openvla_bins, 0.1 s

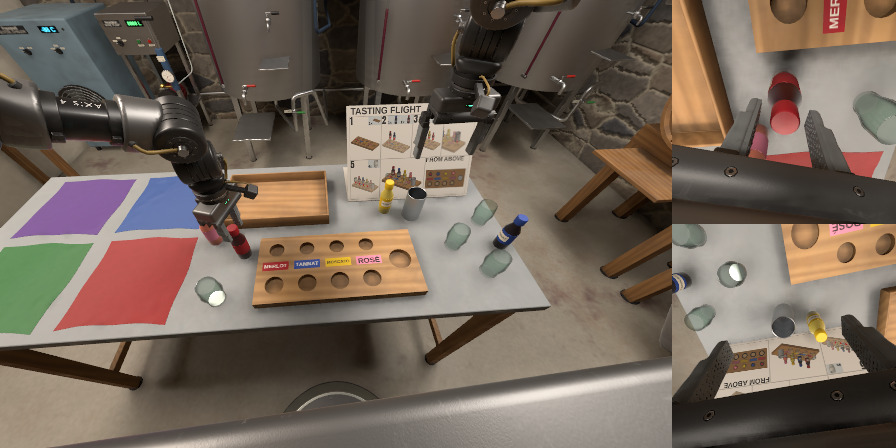R 235 -160 535, 0 64 77, -99 9 -7, 110. L -267 14 636, 0 64 77, -23 75 -62, 45. Base. Camera 617, 0 -63 -77

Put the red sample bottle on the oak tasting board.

128 128 128 128 128 128 255 128 128 128 128 128 128 105 128 128 128
